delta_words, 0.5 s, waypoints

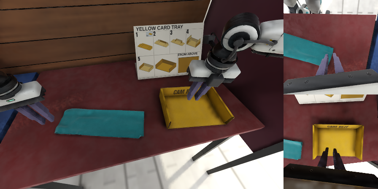R 209 356 302, -1 99 14, 100 2 -4, 20. L -373 404 226, 1 100 2, -92 2 -38, 20. Base. Head 0 49. Camera 496, 0 75 66, 100 0 0

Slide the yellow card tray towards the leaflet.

R right 33 up 13 away 21 tipaway 1 ccw 8 tipright 1 L right 15 up 13 away 29 cw 25 tipright 3 B500500500 E500500
